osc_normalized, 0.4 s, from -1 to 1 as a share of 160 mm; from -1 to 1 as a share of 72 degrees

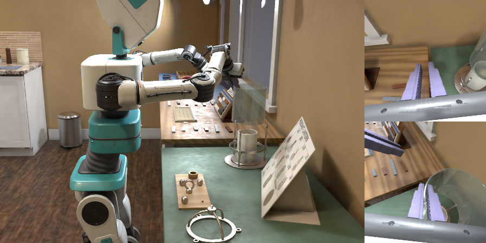R 568 242 347, 41 62 -67, 83 -55 0, 8. L 562 420 321, 76 6 -65, 7 -100 -1, 16. Base. Camera 182 -1510 682, 8 96 -27, 100 -8 1

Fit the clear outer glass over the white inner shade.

[-0.008, 0.005, -0.229, -0.005, -0.004, 0.000, 1.00, 0.000, 0.000, 0.000, 0.000, 0.000, 0.000, 0.75, 0.000, 0.000, 0.000]
